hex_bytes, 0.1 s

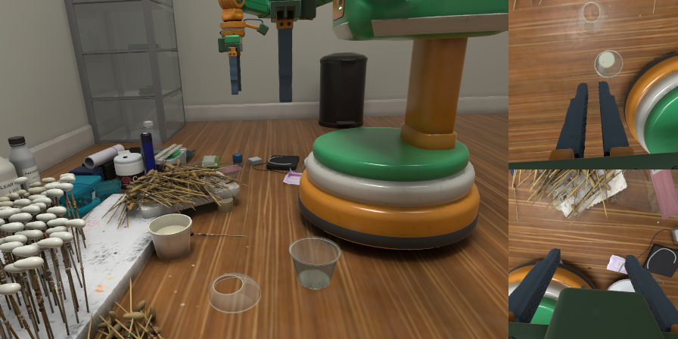R -54 104 986, 0 100 -1, 6 1 100, 80. L 43 63 512, 0 100 0, 6 0 100, 13. Camera 428, -1 33 94, 100 4 0

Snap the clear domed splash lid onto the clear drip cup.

84990D7FE800800800000800800800800800800D71
